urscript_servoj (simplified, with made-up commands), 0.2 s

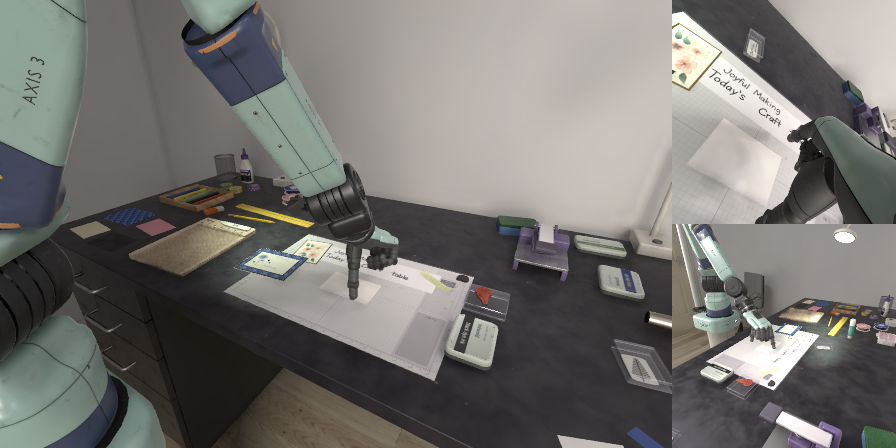R joints 56 32 33 118 -65 2 33, 478 -190 38, -1 -7 -100, 100 -4 0, 68, tips 15 -10 123, 15 104 124, 6 44 74, -9 40 66, -21 39 59. Camera -19 -422 404, 78 47 -41, 51 -86 -2
servoj([0.9839, 0.5527, 0.5763, 2.0518, -1.1344, 0.0304, 0.5708])
rq_move(73)
set_thumb([0.015, -0.010, 0.123])
set_index([0.015, 0.104, 0.124])
set_middle([0.006, 0.044, 0.074])
set_ring([-0.009, 0.040, 0.066])
set_little([-0.021, 0.039, 0.059])

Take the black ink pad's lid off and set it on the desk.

servoj([0.8686, 0.4446, 0.4442, 2.0273, -1.0336, 0.1687, 0.7219])
rq_move(72)
set_middle([0.006, 0.044, 0.073])
set_little([-0.022, 0.039, 0.059])
